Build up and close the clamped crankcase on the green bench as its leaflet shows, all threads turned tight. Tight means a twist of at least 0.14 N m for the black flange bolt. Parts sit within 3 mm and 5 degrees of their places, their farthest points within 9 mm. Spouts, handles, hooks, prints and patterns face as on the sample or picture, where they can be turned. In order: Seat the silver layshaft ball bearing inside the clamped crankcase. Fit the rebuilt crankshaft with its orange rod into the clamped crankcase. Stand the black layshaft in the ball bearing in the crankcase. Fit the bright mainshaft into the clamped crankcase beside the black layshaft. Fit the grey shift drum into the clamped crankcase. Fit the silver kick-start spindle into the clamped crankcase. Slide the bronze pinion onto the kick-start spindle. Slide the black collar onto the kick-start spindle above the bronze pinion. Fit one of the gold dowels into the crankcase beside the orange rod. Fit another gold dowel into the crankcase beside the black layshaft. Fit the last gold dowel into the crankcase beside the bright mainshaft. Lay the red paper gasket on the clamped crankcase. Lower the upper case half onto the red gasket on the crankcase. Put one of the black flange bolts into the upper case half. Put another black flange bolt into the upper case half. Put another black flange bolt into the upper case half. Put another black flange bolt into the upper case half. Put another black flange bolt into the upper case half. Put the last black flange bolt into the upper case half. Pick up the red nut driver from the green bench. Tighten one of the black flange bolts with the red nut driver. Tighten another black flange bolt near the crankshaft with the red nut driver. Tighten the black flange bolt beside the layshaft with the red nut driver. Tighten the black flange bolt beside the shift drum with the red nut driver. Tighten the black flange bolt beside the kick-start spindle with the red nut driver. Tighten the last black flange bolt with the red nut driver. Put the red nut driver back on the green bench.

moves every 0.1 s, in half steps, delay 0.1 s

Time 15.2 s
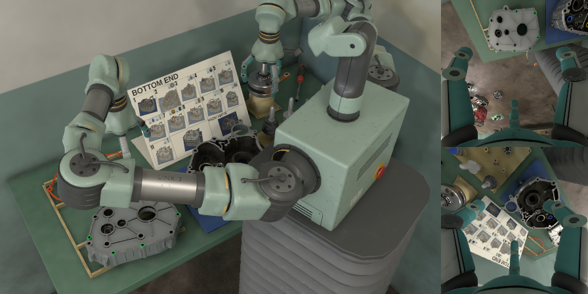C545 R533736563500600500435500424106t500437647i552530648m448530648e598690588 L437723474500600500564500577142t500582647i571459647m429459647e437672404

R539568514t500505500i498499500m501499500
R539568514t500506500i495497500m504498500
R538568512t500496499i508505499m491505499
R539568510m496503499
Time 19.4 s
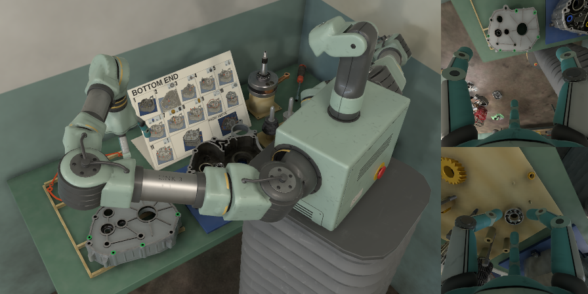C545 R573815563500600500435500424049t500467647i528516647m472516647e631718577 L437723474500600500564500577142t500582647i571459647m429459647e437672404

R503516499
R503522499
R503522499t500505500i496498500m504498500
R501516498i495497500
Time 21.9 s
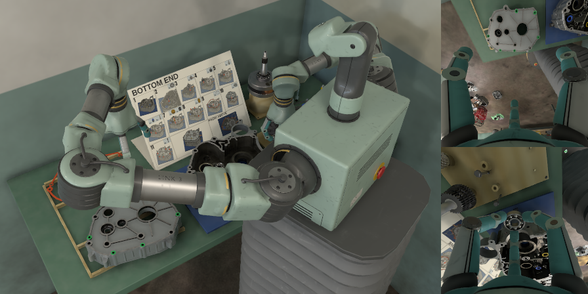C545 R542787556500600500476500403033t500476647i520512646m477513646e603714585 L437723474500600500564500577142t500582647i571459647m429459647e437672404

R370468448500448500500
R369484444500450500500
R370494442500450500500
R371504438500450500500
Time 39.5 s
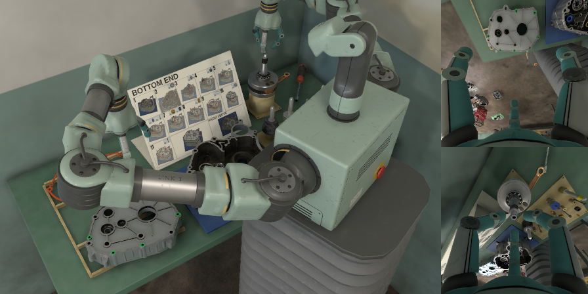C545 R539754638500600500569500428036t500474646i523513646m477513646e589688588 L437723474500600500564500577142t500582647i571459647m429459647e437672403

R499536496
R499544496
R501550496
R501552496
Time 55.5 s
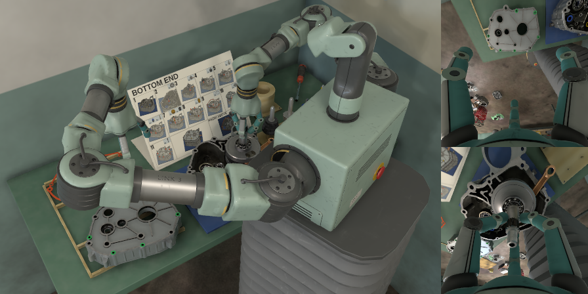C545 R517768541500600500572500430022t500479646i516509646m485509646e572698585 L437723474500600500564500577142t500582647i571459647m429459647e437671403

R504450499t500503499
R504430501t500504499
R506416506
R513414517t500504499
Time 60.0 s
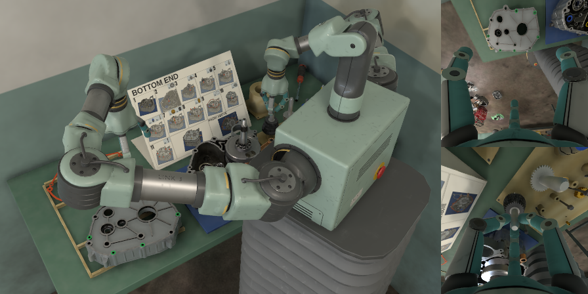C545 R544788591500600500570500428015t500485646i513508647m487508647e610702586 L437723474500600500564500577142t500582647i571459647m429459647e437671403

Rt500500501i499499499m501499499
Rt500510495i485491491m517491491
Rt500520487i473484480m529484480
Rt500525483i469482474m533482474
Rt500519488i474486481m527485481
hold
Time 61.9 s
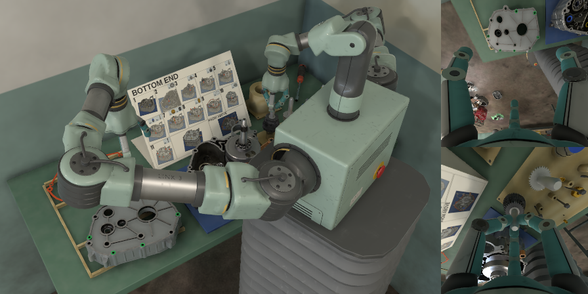C545 R545783592500600500570500429010t500488645i511506646m488506646e611700586 L437723474500600500564500577142t500582647i571459647m429459647e437671403

R451390471
R428392459500500500500
R408398449
R396404441
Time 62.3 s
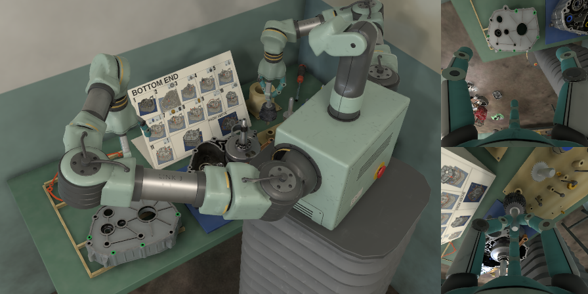C545 R539768589500600500570500428009t500489645i511506646m488507646e608694587 L437723474500600500564500577142t500582647i571459647m429459647e437671403

R391416431
R391426420
R393444408e376474491
R396460399e374480484
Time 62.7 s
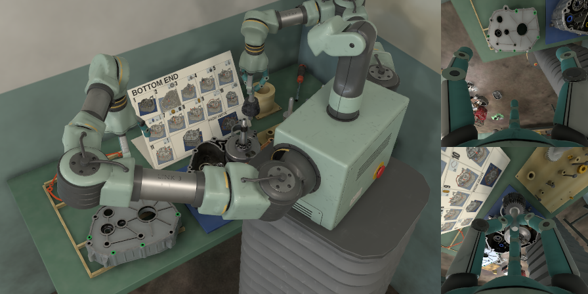C545 R520755577500600500570500428009t500489645i511506646m488507646e587688588 L437723474500600500564500577142t500582647i571459647m429459647e437671403

R402478390e374490478
R406490383e372500471
R413498377e374508465
R419502373e376514459
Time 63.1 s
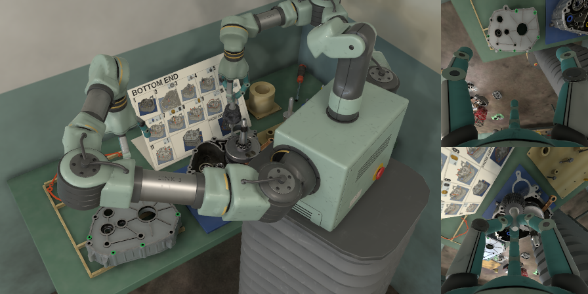C545 R506752563501600500570500428009t500489645i511506646m488507646e573687585 L437723474500600500564500577142t500582647i571459647m429459647e437672403

R424508370e382522455
R429516372t500526482i465482469m536482469e383526447
R440528384e398530448
R451540406e419538454
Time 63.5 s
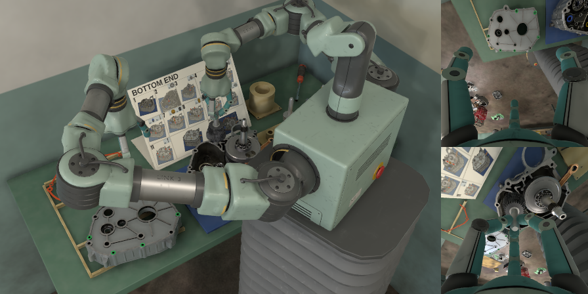C545 R492755541501600500570500428009t500489645i511506646m488507646e550690576 L437723474500600500564500577142t500582647i571459647m429459647e437671403

R471540438e448534468
R486534467e473532482
R498522489e488520491
Re495510496
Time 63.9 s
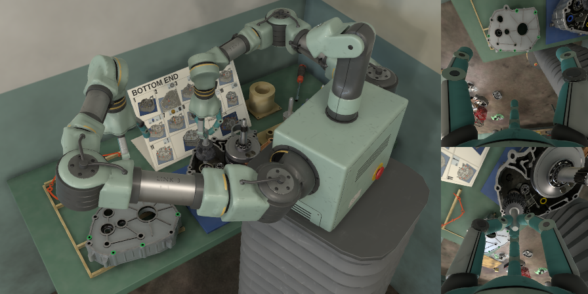C545 R487761531501600500570500428009t500489645i511506646m488507646e544695572 L437723473500600500564500577142t500582647i571459647m429459647e437672403

hold
hold
R503494499
hold
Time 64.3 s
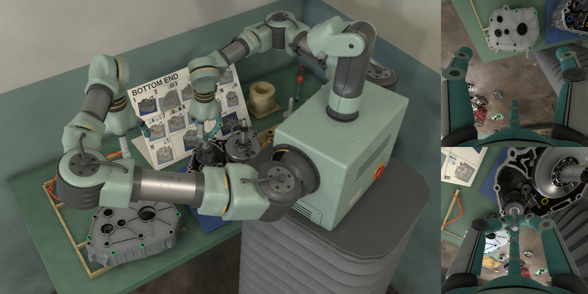C545 R487763531500600500570500428009t500489645i511506646m488507646e543696572 L437723474500600500564500577142t500582647i571459647m429459647e437671403

hold
hold
hold
hold
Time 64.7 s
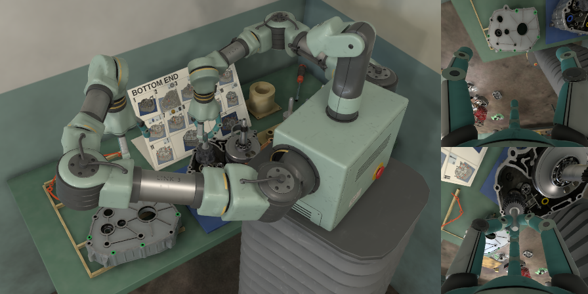C545 R487764531500600500570500428009t500489645i511506646m488507646e543697572 L437723474500600500564500577142t500582647i571459647m429459647e437671403

hold
R506492500
hold
hold
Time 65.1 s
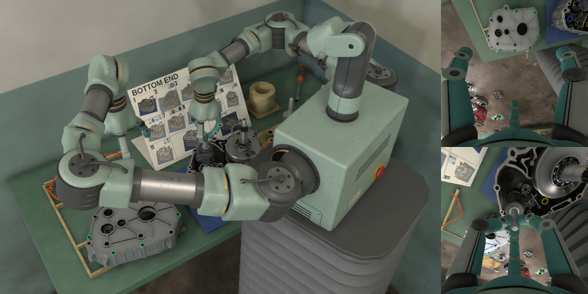C545 R487764531500600500570500428009t500489645i511506646m488507646e543697572 L437723474500600500564500577142t500582647i571459647m429459647e437671403

hold
hold
R504500501498500499500
R503510503494500498500
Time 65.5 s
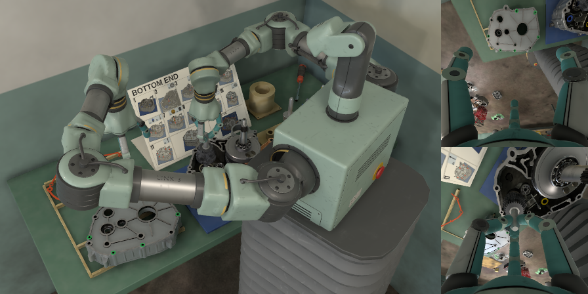C545 R487764531500600500570500428009t500489645i511506646m488507646e544697572 L437723474500600500564500577142t500582647i571459647m429459647e437671403

R503524503
R503532503
R504534501i464483469
R504532499
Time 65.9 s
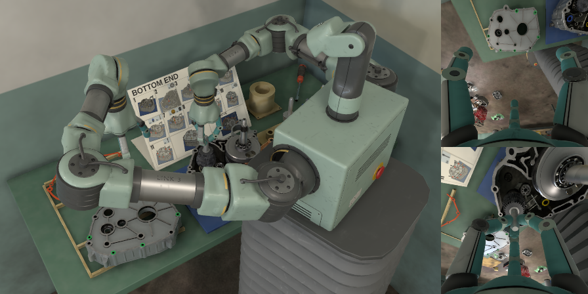C545 R487769532502600498570497428009t500489645i511506646m488507646e544701572 L437723474500600500564500577142t500582647i571459647m429459647e437671403

R505528498
R507532498
R506530500
R506530502
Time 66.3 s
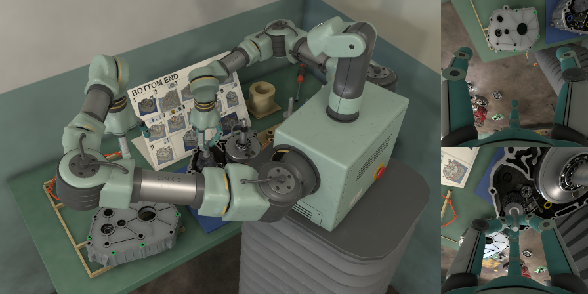C545 R487774531501600498570497428009t500489645i511507646m488507646e544703572 L437723473500600500564500577142t500582647i571459647m429459647e437671403

R504520501
R506514500
hold
hold
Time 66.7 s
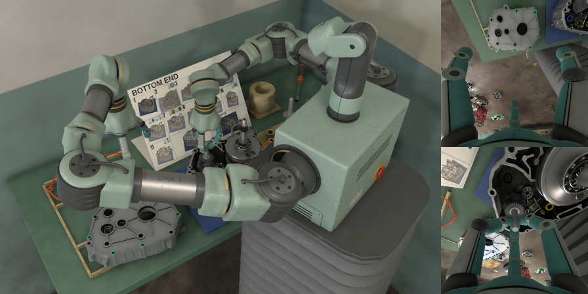C545 R487775532501600498570498428009t500489645i511507645m488507646e544705572 L437723473500600500564500577142t500582647i571459647m429459647e437671403

hold
R504506499
R504502499t500519488i472486479m529486479
R504498499t500507497i489495495m511495495
R504498499t500499500i501500500m499500500
R504498499t500498500i501501500m499501500
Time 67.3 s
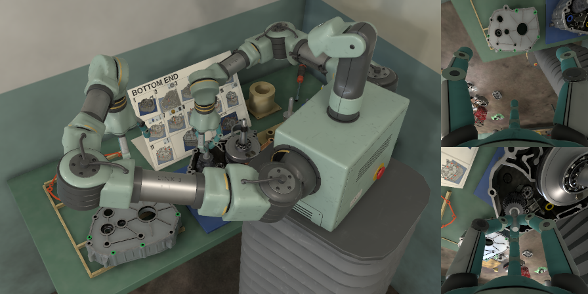C545 R487775532501600498570497428011t500488645i511507646m487507646e544705572 L437723474500600500564500577142t500582647i571459647m429459647e437671404

Rt500497500i502501500m498501500
Rt500498499
hold
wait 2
R503484499502500501500t500499501i502501500m499501500
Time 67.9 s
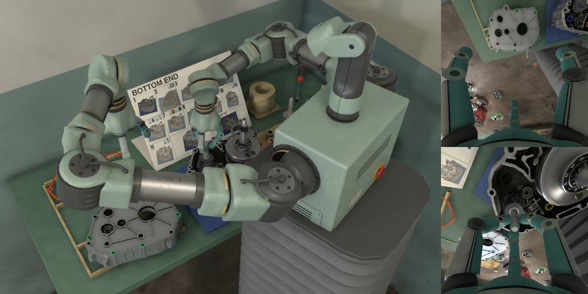C545 R487775532501600498570497428016t500485644i514508646m485508646e544705572 L437723474500600500564500577142t500582647i571459647m429459647e437671403

R504470501t500498502
R512446507503500503500t500497502i502501500
R525432520t500497501i502501500m499501500
R552434544503502503500
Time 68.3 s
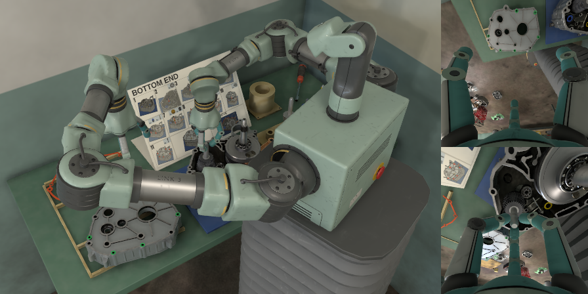C545 R487772532501600499570498428020t500483646i515509646m484509646e544702572 L437723474500600500564500577142t500582647i571459647m429459647e437671403

R577446569
R598464587t500499500m499500500
R607478597
R611490600
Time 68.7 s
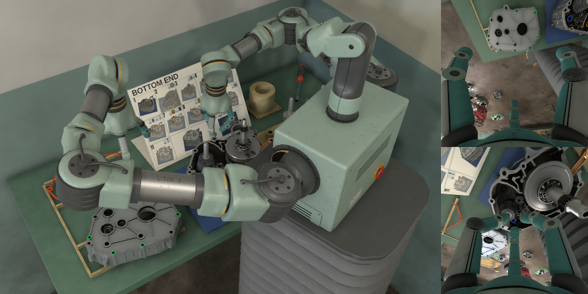C545 R496763541499600500569500428023t500481646i516510646m483510646e556696579 L437723473500600500564500577142t500582647i571459647m429459647e437671403

R612496600t500499500i501500500
R612500600
R611504598
R611510598
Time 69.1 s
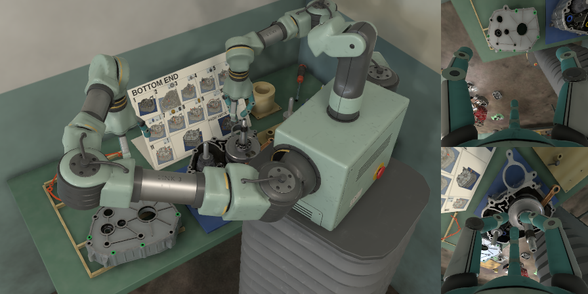C545 R515762559499600500569500428024t500480646i517510646m483510646e583694587 L437723474500600500564500577142t500582647i571459647m429459647e437671403

R611512598t500499500i501501500m499501500
R611514598
R611516598e615494493
R611520598501500498500
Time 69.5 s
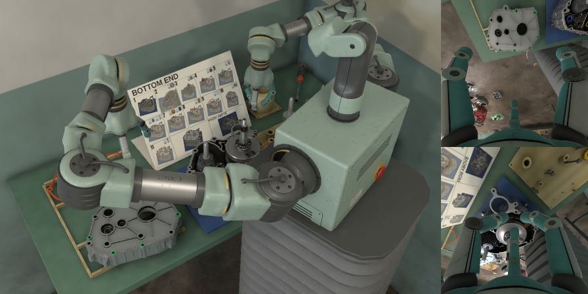C545 R530764572499600500569500428026t500479646i518511646m482510646e599694588 L437723474500600500564500577142t500582647i571459647m429459647e437671403

R609522599i501500500m499500500
R607526597
R606530596
R598540589
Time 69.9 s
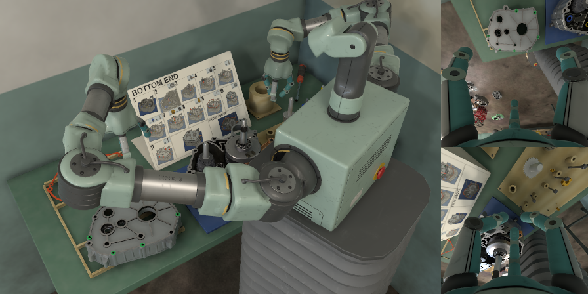C545 R547768588500600500569500428027t500479646i519511646m482510646e616693586 L437723474500600500564500577142t500582647i571459647m429459647e437671403

R586548578
R562548552
R537542528
R516528510
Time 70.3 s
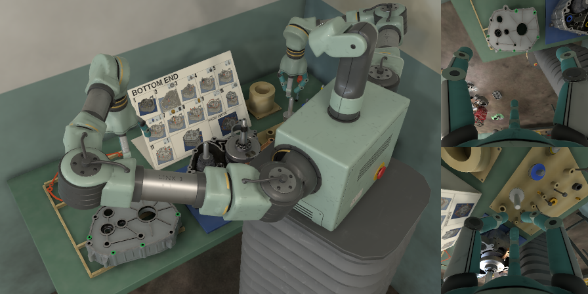C545 R561775601500600499569500428027t500479646i519511646m481510647e626696583 L437723474500600500564500577142t500582647i571459647m429459647e437671404

hold
hold
R501500498
hold
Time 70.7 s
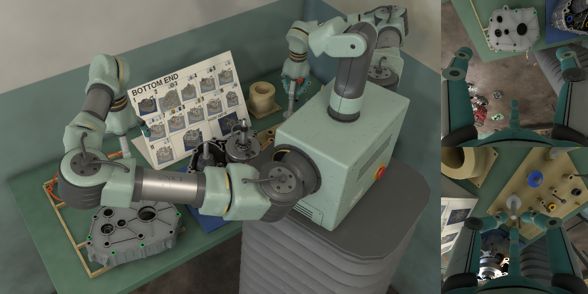C545 R563779603500600500569500428027t500479646i519511646m481510647e627697582 L437723474500600500564500577142t500582647i571459647m429459647e437671404

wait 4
R498496495
hold
R498496495
hold
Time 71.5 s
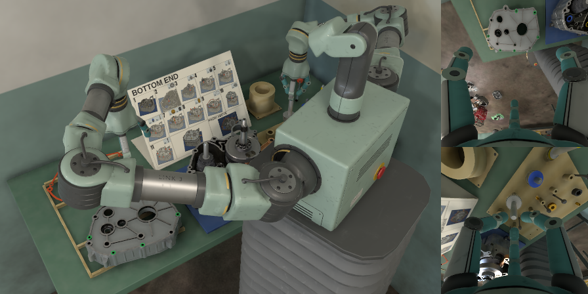C545 R563779603500600500569500428027t500479646i519511646m481510647e626697582 L437723474500600500564500577142t500582647i571459647m429459647e437671404

hold
hold
R499506497
R499516497
R499528496
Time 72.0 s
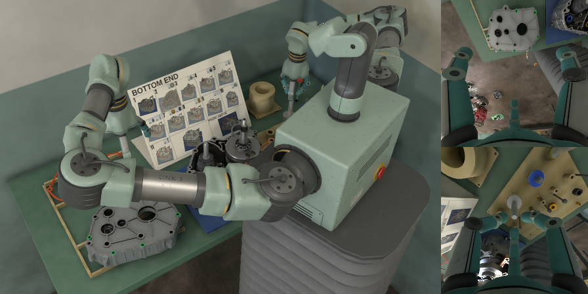C545 R562780603500600500569500428027t500479646i519511646m481510647e626697582 L437723474500600500564500577142t500582647i571459647m429459647e437671404

R499536496
R499534496
R501528498t500504500i497498500m504498500
R501518498t500505500i496498500
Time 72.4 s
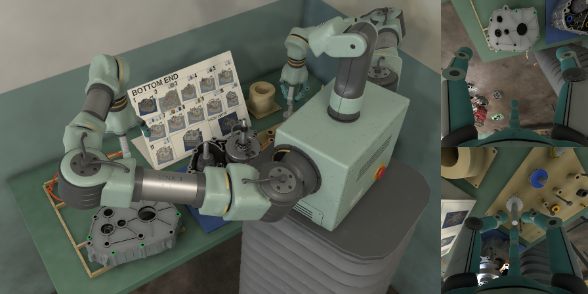C545 R562786602500600500569500428026t500480646i518510646m482510647e625699583 L437723474500600500564500577142t500582647i571459647m429459647e437671404

R501510498m504498500
Rt500505500i496498500m504498500
Rt500505500i496498500m504498500
Rt500505500i496498500m504498500
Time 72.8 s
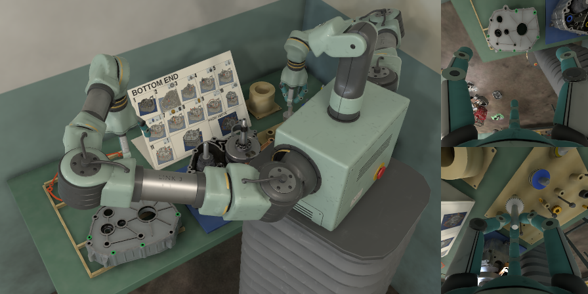C545 R562787602500600500569500428015t500485647i514508647m487508647e624700583 L437723474500600500564500577142t500582647i571459647m429459647e437671404

Rt500499500i501500500m505497500
Rt500502499i498498499m502499499
Rt500512494i486491492m513493492
Rt500520489i476487485m520488485
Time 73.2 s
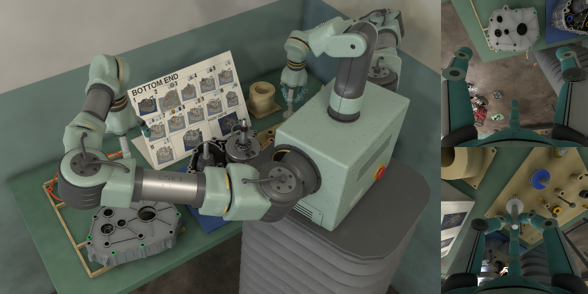C545 R562787602500600500569500428013t500486647i514508647m489506647e624700583 L437723474500600500564500577142t500582647i571459647m429459647e437671404

Rt500520489i476487484m521488485
hold
Rt500518490i477486484
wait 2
R501484496
R501470496
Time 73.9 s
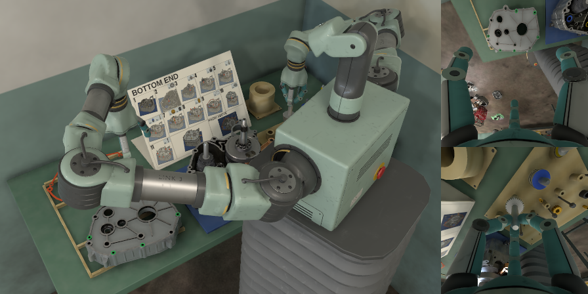C545 R562787602500600500569500428010t500488646i513508646m490506646e624700583 L437723474500600500564500577142t500582647i571459647m429459647e437671404

R501448498t500519489i476485483m522487484
R497430497t500521487i473484480m525485481
R481412487t500524485i470482476m527484478
R463408474t500525484i469481475m528483476e482468508
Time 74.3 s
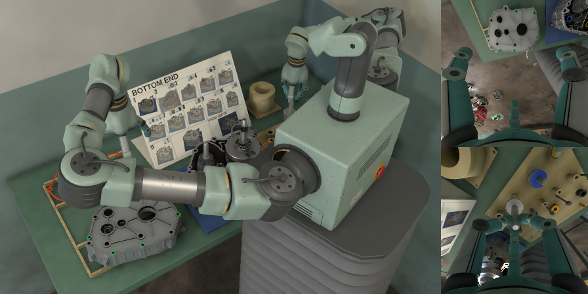C545 R562782603500600500569500428010t500488646i513508646m490506646e626698583 L437723474500600500564500577142t500582647i571459647m429459647e437671404

R433408456
R410412442
R396418430
R390422422
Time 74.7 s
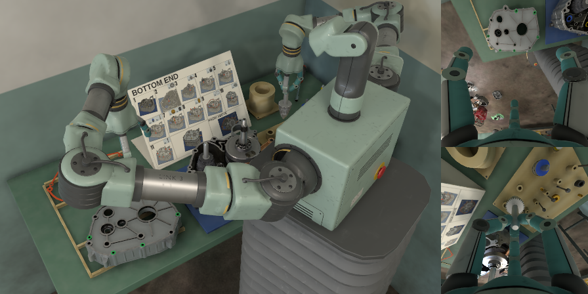C545 R552768596500600500569500428009t500488646i512507646m490506646e618693585 L437723474500600500564500577142t500582647i571459647m429459647e437671403

R390428415
R392432410
R394434404
R398438399e379472505
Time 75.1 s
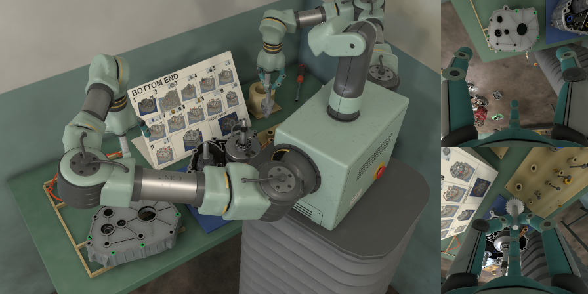C545 R535757584500600500569500428009t500488646i512507646m490506646e603689588 L437723474500600500564500577142t500582647i571459647m429459647e437671403

R400440395e379468499
R404446390
R406452385
R409458382
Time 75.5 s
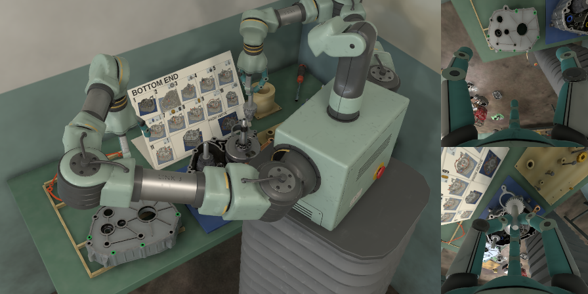C545 R521750570500600500569500428009t500488646i512507646m490506646e589686588 L437723474500600500564500577142t500582647i571459647m429459647e437671403

R413468377
R418482374
R426506375
R436528383
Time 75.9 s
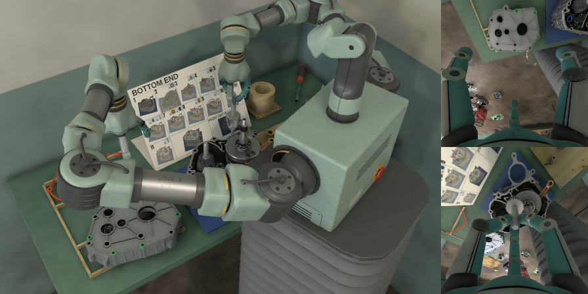C545 R506745551500600500569500428009t500488646i512507646m490506646e569683584 L437723474500600500564500577142t500582647i571459647m429459647e437672403

R456550411
R474560444
R491556473
R500544489
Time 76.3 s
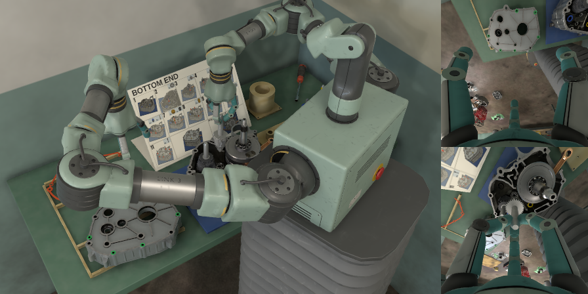C545 R498752536501600500569500428009t500488646i512507646m490506646e554688578 L437723474500600500564500577142t500582647i571459647m429459647e437672403

R503526497
hold
R503502499
hold
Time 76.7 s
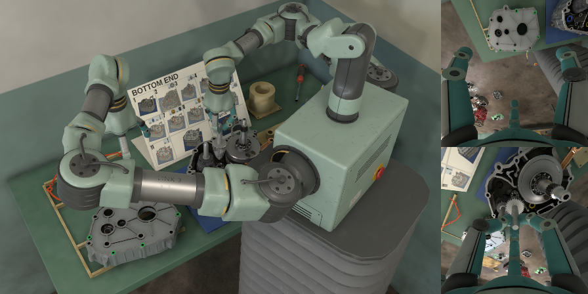C545 R497759535500600500569500428009t500488646i512507646m490506646e552693578 L437723474500600500564500577142t500582647i571459647m429459647e437672403

hold
hold
hold
hold
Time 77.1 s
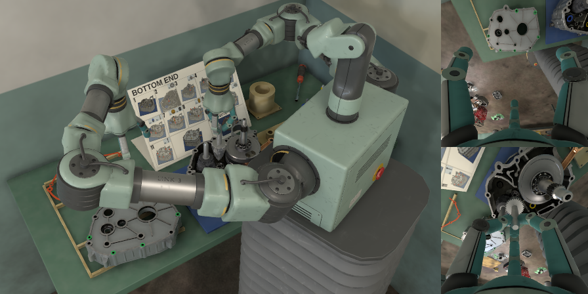C545 R497759535500600500569500428009t500488646i512507646m490506646e552693578 L437723474500600500564500577142t500582647i571459647m429459647e437672403

Rt501525484i469481474m528484477
R506494500
R506494502
hold
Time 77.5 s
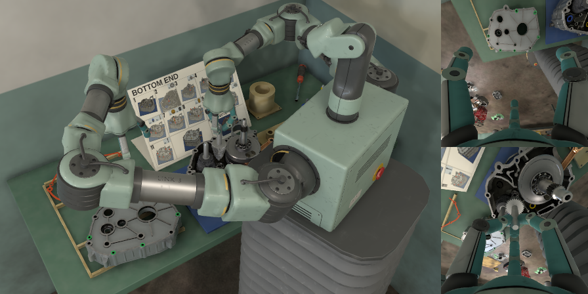C545 R497759535500600500569500428009t500488646i512507646m490506646e553693578 L437723474500600500564500577142t500582647i571459647m429459647e437672403

hold
R504494499
hold
hold
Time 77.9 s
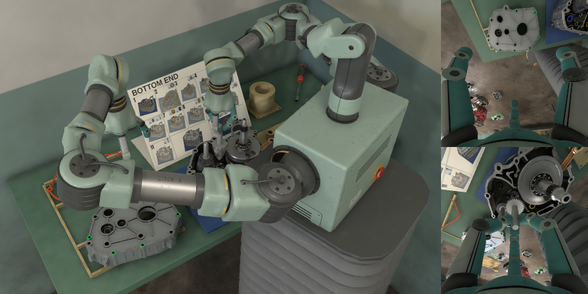C545 R498759535500600500569500428009t500488646i512507646m490506646e553693578 L437723474500600500564500577142t500582647i571459647m429459647e437672403

hold
R501502498503502499500
R499512497503504499500
R499526497
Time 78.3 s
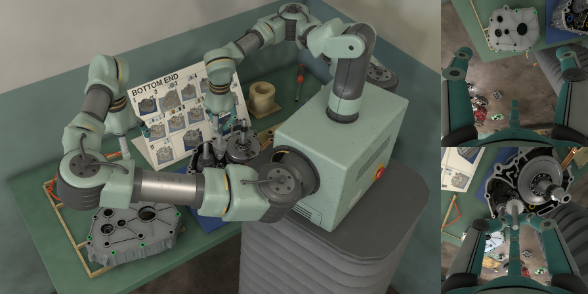C545 R497759535501600500569500428009t500488646i512507646m490506646e553693578 L437723474500600500564500577142t500582647i571459647m429459647e437672403

R501536498
R503538499
R504534499
R504530499
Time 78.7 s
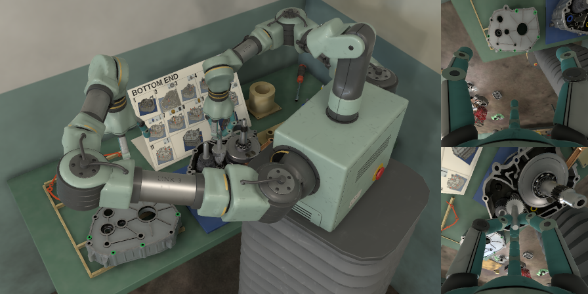C545 R497766535501600501568500427009t500488646i513507646m490506646e552697577 L437723474500600500564500577142t500582647i571459647m429459647e437672403

R506528500
R504526499
R504524499t501525484i469480474m527484478
R504514499t501525484
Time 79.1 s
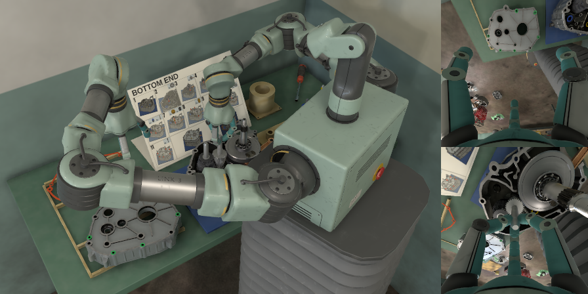C545 R497771535501600501568500427009t500488646i512507646m490506645e552700577 L437723474500600500564500577142t500582647i571459647m429459647e437672403

Rt501524484
Rt501524484
Rt501524484i470481474
Rt501524484
